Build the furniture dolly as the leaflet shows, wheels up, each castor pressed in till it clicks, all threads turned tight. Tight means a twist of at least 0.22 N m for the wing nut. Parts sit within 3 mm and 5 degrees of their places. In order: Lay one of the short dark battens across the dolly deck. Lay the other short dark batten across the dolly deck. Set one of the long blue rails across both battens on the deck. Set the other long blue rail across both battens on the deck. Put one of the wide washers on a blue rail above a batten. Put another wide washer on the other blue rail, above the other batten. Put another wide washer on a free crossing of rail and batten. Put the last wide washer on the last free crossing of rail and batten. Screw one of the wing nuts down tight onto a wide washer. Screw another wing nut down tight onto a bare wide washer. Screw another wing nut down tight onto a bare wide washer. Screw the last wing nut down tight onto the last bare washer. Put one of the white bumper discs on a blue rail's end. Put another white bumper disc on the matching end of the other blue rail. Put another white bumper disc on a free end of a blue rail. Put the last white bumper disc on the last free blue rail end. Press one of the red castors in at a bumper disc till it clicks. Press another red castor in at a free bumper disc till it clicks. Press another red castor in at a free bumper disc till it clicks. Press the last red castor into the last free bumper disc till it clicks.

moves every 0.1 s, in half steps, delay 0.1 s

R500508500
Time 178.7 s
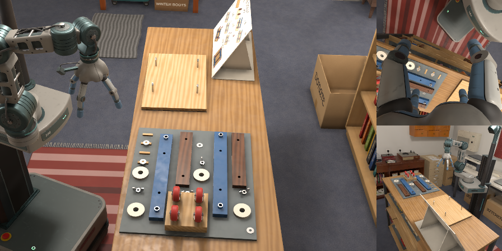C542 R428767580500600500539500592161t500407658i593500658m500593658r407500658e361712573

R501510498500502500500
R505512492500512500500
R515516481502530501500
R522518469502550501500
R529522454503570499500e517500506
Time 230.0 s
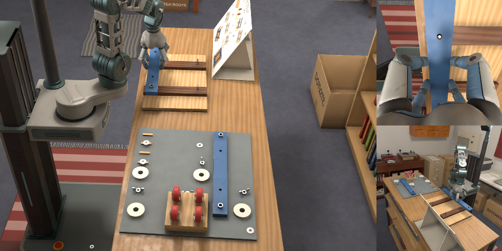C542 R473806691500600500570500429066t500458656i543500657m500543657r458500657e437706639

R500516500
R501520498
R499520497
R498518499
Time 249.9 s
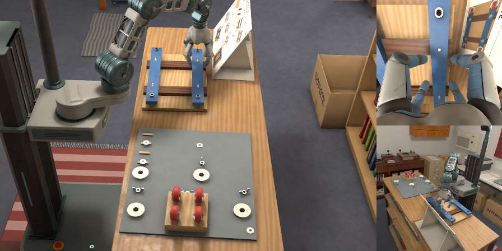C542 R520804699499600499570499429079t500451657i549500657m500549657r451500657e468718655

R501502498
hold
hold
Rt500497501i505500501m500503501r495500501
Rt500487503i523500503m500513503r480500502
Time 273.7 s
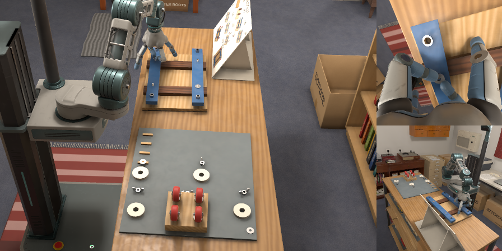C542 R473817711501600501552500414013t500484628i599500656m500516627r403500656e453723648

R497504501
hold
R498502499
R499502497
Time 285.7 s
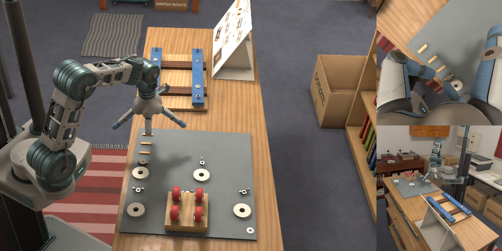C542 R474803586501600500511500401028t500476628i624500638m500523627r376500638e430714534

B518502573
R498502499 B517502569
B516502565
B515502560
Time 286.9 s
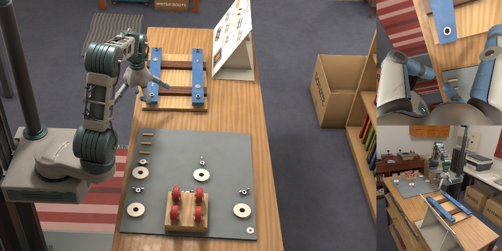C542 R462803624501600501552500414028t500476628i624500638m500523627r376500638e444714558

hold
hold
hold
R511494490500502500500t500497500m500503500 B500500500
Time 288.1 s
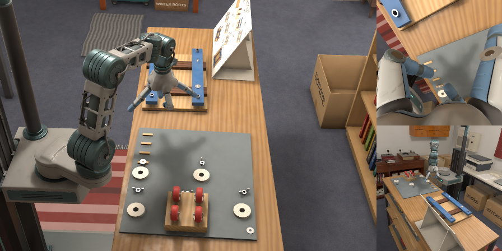C542 R491789595500600501532501405034t500473628i624500638m500527627r376500638e447710538

R587494397498520499500
R586500396498520499500
R583502396498522499500
R582502394500522500500
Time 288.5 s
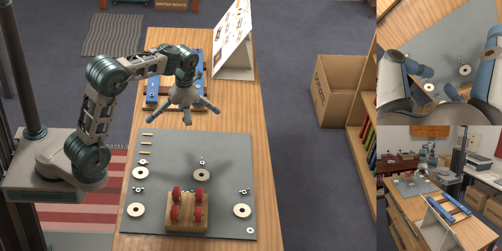C542 R509788573500600501517501402034t500473628i624500638m500527627r376500638e451711531

R581502392500520500500
R580504390498520499500e535520470
R577504390498520499500
R574502388500522500500
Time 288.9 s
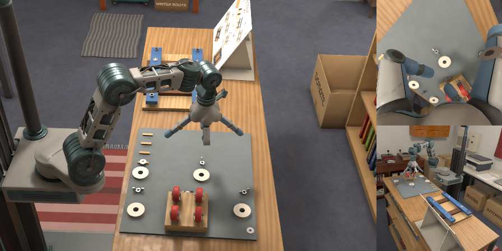C542 R527788549500600501503501400034t500473628i624500638m500527627r376500638e459715525

R572504387500522500500
R570510386498520499500
R569518385498520499500
R567530388498520499500
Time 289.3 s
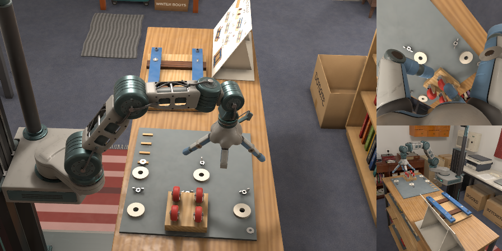C542 R542790524499600501487501401034t500473628i624500638m500527627r376500638e470721518

R563544391498518499500
R558558395498518499500
R553568399498518499500e554566461
R545576408498516499500e548570462
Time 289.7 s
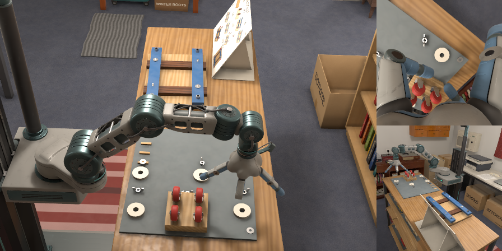C542 R554801501499600501473500404034t500473628i624500638m500527627r376500638e483734509

R537578419498514499500
R528564445498510499500
R518542469
R509520487499502497500
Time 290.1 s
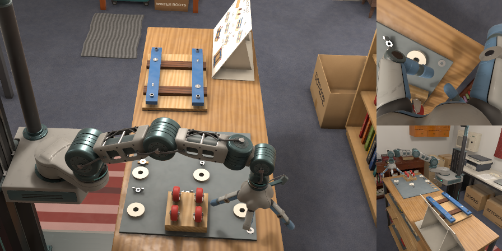C542 R560813488498600501466500406034t500473628i624500638m500527627r376500638e491746504

hold
hold
hold
hold
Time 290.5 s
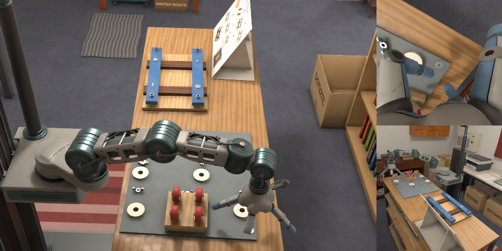C542 R560814487499600501466500406034t500473628i624500638m500527627r376500638e491746504

hold
R499518502
R498536503498500499500
R498554503
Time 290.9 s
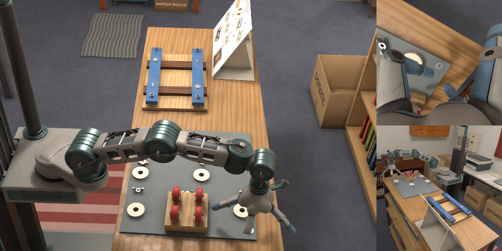C542 R560818488500600500466500406034t500473628i624500638m500527627r376500638e490747504

R499564502
R500560500
R500546500
R499532502
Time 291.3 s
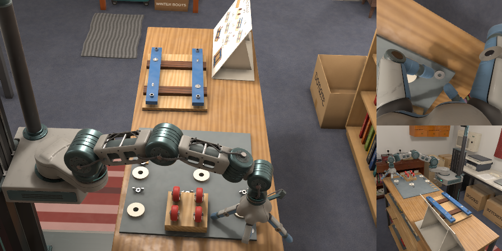C542 R560829488500600500466500406034t500473628i624500638m500527627r376500638e491750504

R499526502
R502522501
hold
Rr505500505
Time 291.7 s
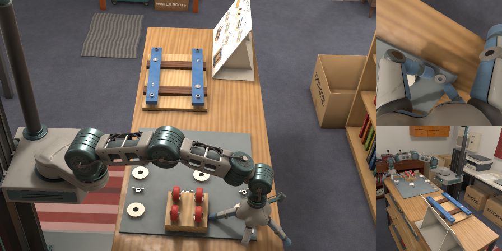C542 R560831488498600501466500406034t500474627i624500638m500526627r372500634e493752504

Rr506500506
Rt500505501m500495501r505500505
Rr504500504
Rt500505500
Rt500505500m500495500
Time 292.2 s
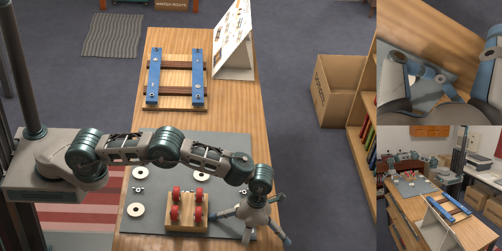C542 R560831488497600501466500406025t500478627i624500638m500522627r372500634e493752504

Rt500505500m500495500
Rt500504501
Rt500504501m500496501
R503512499497500493500t500499500m500499500
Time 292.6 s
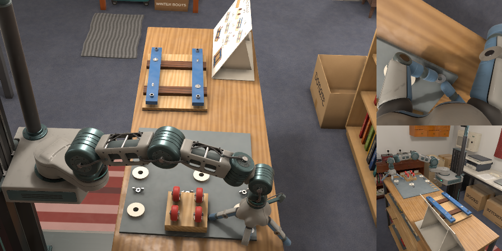C542 R560831488497600501466500406015t500484627i624500638m500518627r372500634e493752504

Rt500501499i497500503m500498498r506500506
Rt500501498i493500506m500498498r507500507
Rt500502498m500497498
Rt500502499i493500505
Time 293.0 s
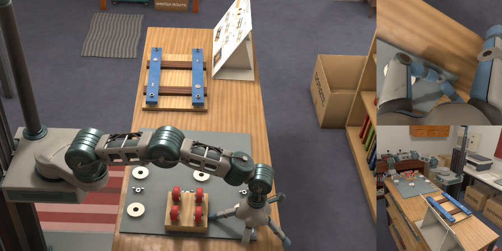C542 R560831488497600501466500406015t500483627i621500641m500517626r372500634e493752504

Ri493500505
hold
hold
R503498499
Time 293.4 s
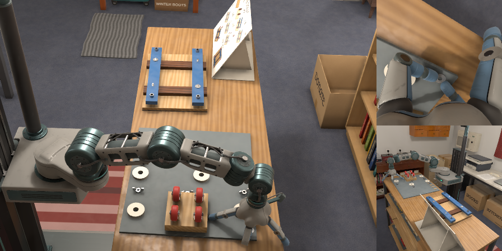C542 R560831488497600501466500406015t500484627i619500642m500517627r372500634e493752504

R503480502e487478499
R502458523497496493500i493500505m500497498r507500507e482462510
R498442551498492496500t500502498i493500505r507500506e481452526
R497438586499488497500i493500505r508500506
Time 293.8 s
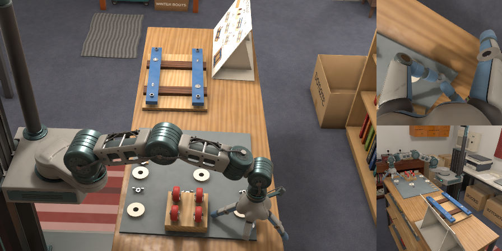C542 R560823493499600500469499405014t500484627i612500647m500516626r380500641e490746506

R495444608498486499500i493500505r507500505
R490450619500484500500i493500504r507500505
R485456623500484500500t500502499i492500504r507500505
R476468623499482502500i492500504r507500505
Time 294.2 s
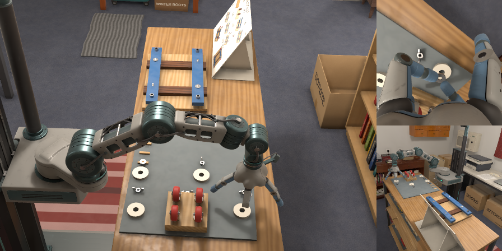C542 R558811518501600499480499402014t500484627i604500652m500517627r389500648e486736518

R471480624499482502500i494500503r507500505e479474555
R464492627501480503500i496500502r507500504
R459500623501482503500
R459502623502482501500
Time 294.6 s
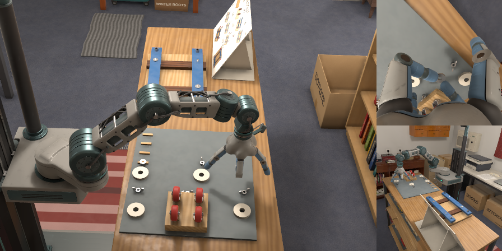C542 R550808544500600498493498400014t500484627i598500655m500517627r397500653e481731530

R456502624502480501500r503500501
R453500622500480500500r504500502
R451500621500480500500e482492555
R447500620501480503500e484496554
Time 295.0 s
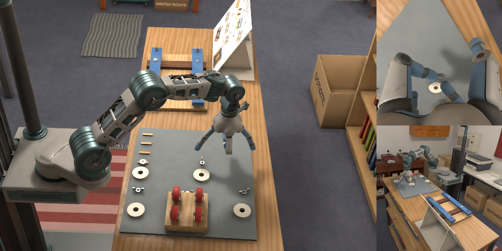C542 R540808571500600498508498400014t500484627i598500655m500517627r401500655e477728542

R446500618501482503500e483498553
R443500615502482501500
R438498615500480500500
R435496613499480502500
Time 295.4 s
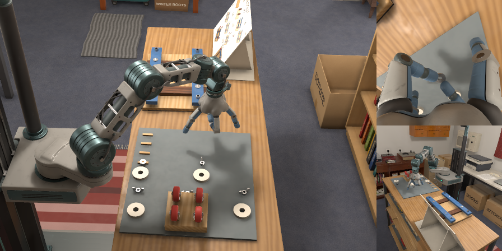C542 R528808595499600498522498402014t500484627i598500655m500517627r402500656e473727554

R432496613501480503500
R430496610502482501500
R428494606502482501500
R423494605500480500500
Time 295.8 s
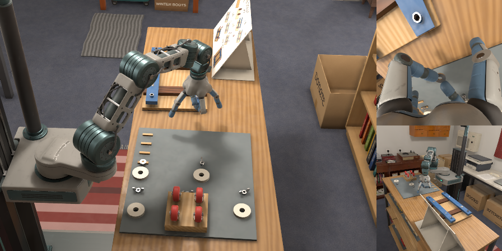C542 R513806619499600498535499406014t500484627i598500655m500517627r402500656e468727567

R422494604500480500500e474512559
R417494601501482503500e475510558
R415492595501482503500e474504559
R414492594500482500500e469506563
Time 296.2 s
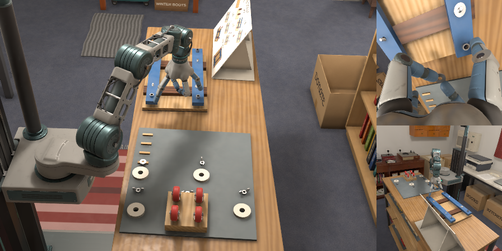C542 R496804641498600498548499412014t500484627i598500655m500517627r402500656e463728580

R410490592500482500500
R412490586502482501500
R419492574502484501500
R439494554500490500500
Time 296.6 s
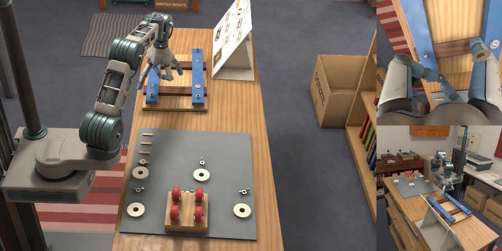C542 R477802659498600497559499419014t500484627i598500655m500517627r402500656e455730593

R461496532500494500500
R484500514
R495502504502498501500
hold
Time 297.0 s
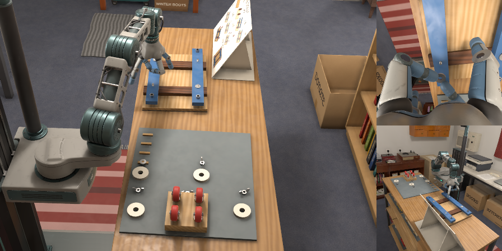C542 R472801664498600497562499421014t500484627i598500655m500517627r402500656e453731596

hold
hold
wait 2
R501516498
R502532497
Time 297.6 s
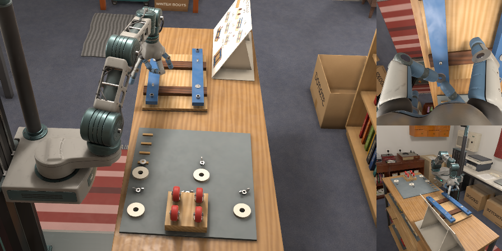C542 R472801664498600498562499421014t500484627i598500655m500517627r402500656e453731596

R502554497500502500500
R501566498
R500560500
R499544497
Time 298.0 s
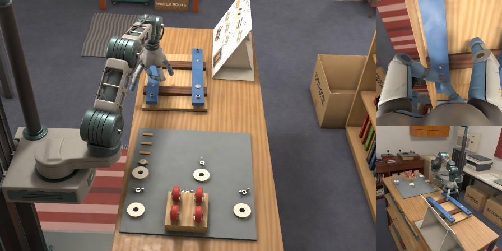C542 R472813663498600497561499421014t500484627i598500655m500517627r402500656e454734597

R499524497
hold
R501504498
R503502499
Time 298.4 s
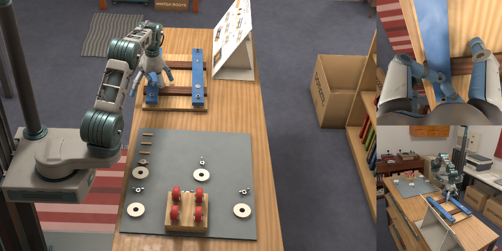C542 R472817663498600498561499421014t500484627i598500655m500517627r402500656e454735597

R502502501
hold
R498502503
R497502501
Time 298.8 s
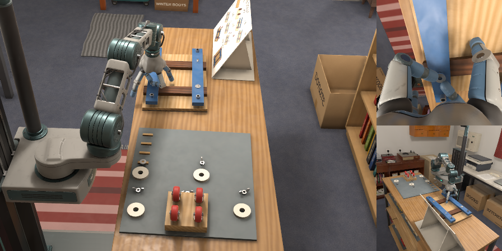C542 R472817663498600498561499421014t500484627i598500655m500517627r402500656e454735598

hold
R499502497e500504493
R499502497
R499504497
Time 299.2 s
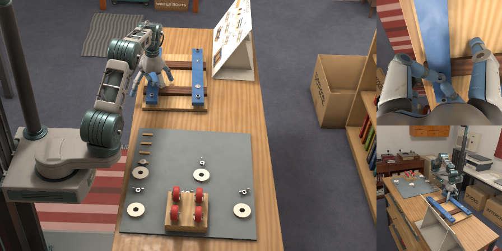C542 R472817663498600498561499421014t500484627i598500655m500517627r402500656e454736597

R503504499
hold
R502502501
R501502503
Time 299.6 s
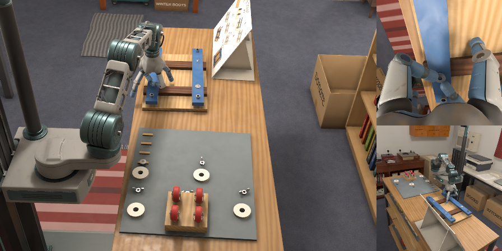C542 R472817663498600498561499421014t500484627i598500655m500517627r402500656e454736597

R499504502
hold
R497502498
hold
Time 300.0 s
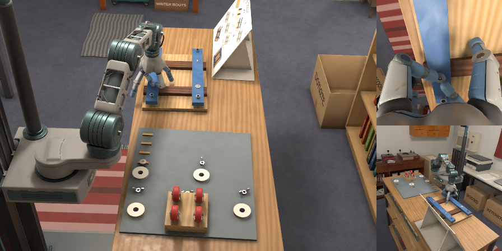C542 R472817663498600498561499421014t500484627i598500655m500517627r402500656e454736597

R501504498
hold
hold
hold
